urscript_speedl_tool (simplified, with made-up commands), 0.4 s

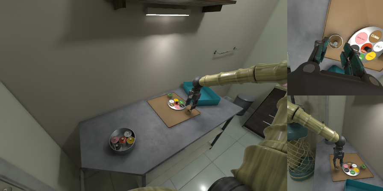R 409 618 704, 0 100 1, -46 -1 89, 46. Base. Camera 719, 0 58 81, 100 1 0

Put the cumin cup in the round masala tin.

speedl(in_tool([0.010, 0.002, 0.022, 0.00, 0.00, 0.00]), a=5)
rq_move(149)
set_base([0.000, 0.000, 0.000])
